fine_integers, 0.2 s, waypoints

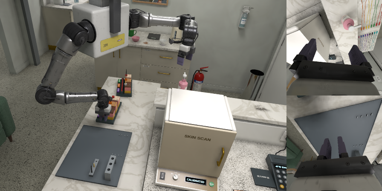R 162 -168 153, 0 1 -100, 87 49 0, 22. L 485 209 560, 0 0 -100, 0 100 0, 94. Base. Camera 1034 -961 1134, -48 68 -56, 78 62 7
16224,-16816,15347,-15889,-27057,-97,2176,48460,20931,55982,4,-31412,7,9400,0,0,0

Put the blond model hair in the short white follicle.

19169,-21149,14468,-15903,-27071,-77,2176,48465,20919,55986,5,-31411,3,9400,3,10,3
